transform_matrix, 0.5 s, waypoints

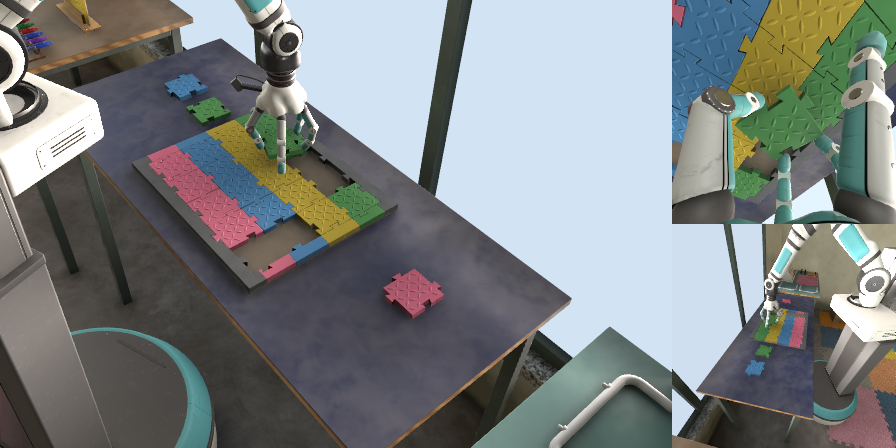R 535 -246 66, 0 1 -100, 76 -65 0, 82, tips 0 -49 146, 106 -34 135, 29 40 147, -29 40 146, -105 -34 136. Base. Camera -422 -890 938, 63 33 -70, 49 -87 3
matrix: 0.646 0.763 0.000 0.535 0.763 -0.646 0.007 -0.246 0.005 -0.005 -1.000 0.066; gripper: 0.082; thumb: 0.000 -0.049 0.146; index: 0.106 -0.034 0.135; middle: 0.029 0.040 0.147; ring: -0.029 0.040 0.146; little: -0.105 -0.034 0.136
base: 0.000 0.000 0.000

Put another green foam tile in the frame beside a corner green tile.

matrix: 0.375 0.927 0.004 0.527 0.927 -0.375 0.001 -0.366 0.002 0.003 -1.000 0.047; gripper: 0.078; thumb: 0.000 -0.047 0.146; index: 0.109 -0.035 0.132; middle: 0.028 0.038 0.146; ring: -0.028 0.038 0.146
